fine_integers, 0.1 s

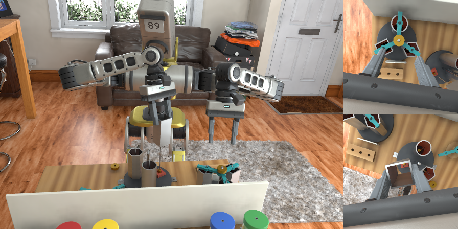R 421 20 239, 26 19 -95, 60 -80 0, 42. L 496 210 217, 34 -1 -94, -3 -100 1, 60. Base. Camera 1234 11 675, -89 4 -45, 2 100 6
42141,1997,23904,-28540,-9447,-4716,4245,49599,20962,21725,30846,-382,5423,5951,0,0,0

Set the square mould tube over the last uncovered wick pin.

42114,1898,22605,-28536,-9451,-4720,3229,49586,20970,21732,30845,-379,5425,5951,-4,0,0
